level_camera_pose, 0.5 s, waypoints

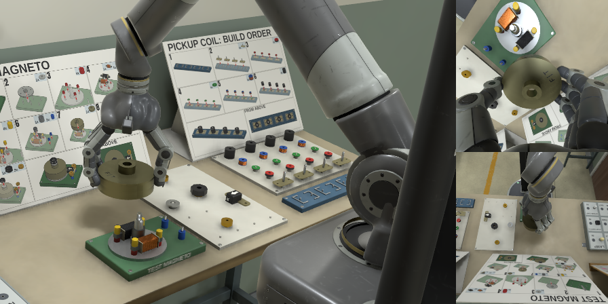R -127 663 1356, -1 100 1, -100 -1 1, 105, tips 0 -65 176, 30 56 178, 0 63 178, -30 56 178. Camera 778, 5 40 91, 99 -11 0
R468666589499600501400499501105t500500500i500500500m500500500r500500500

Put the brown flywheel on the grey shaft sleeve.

R478662565500600501400500501091t500518500i500491500m500489500r500491500
